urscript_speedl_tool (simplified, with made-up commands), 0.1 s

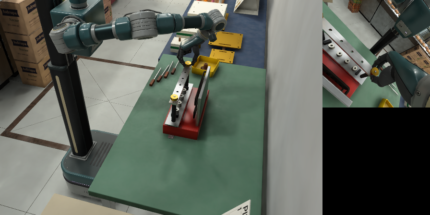R 125 723 1167, 1 100 0, -100 1 4, 21, tips 15 28 124, 24 64 125, 6 65 125, -10 42 56, -22 42 51. Base. Camera 918, 0 65 76, 100 -1 0

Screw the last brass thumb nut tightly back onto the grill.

speedl(in_tool([0.004, 0.000, 0.002, 0.03, -0.03, 2.12]), a=5)
rq_move(236)
set_thumb([-0.001, -0.020, 0.010])
set_index([-0.001, 0.019, 0.010])
set_middle([0.000, 0.010, 0.010])
set_ring([0.000, 0.000, 0.000])
set_little([0.000, 0.000, 0.000])
set_base([0.000, 0.000, 0.00])
